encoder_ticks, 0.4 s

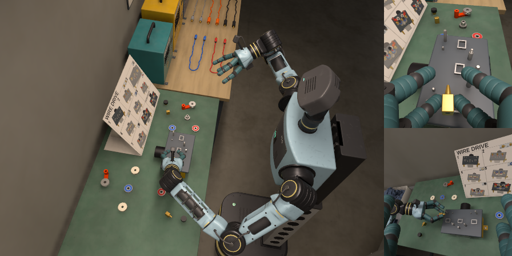R joints 51 71 5 143 -88 86 -25, 387 -201 487, 77 41 -49, 20 -88 -43, 112, tips 19 -66 131, 19 66 131, -19 66 131, -19 -66 131. L joints 38 30 -38 90 87 -67 38, 528 29 163, 12 -81 -58, -99 -14 -1, 27, tips 19 22 131, 19 -21 131, -19 -12 132, -19 13 132. Torso joints 774. Base. Camera 408 704 1349, 4 -58 -82, -99 -16 6
2629,2851,2105,3671,1051,3024,1763,112,19,-66,131,19,66,131,-19,66,131,-19,-66,131,2485,2388,1614,3076,3035,1281,2483,27,19,22,131,19,-21,131,-19,-12,132,-19,13,132,774,0,0,2048

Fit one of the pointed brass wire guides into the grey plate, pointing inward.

2629,2851,2106,3671,1052,3024,1763,112,19,-66,131,19,66,131,-19,66,131,-19,-66,131,2483,2353,1592,3017,3061,1253,2383,27,19,22,131,19,-21,131,-19,1,127,-19,0,126,774,0,0,2048
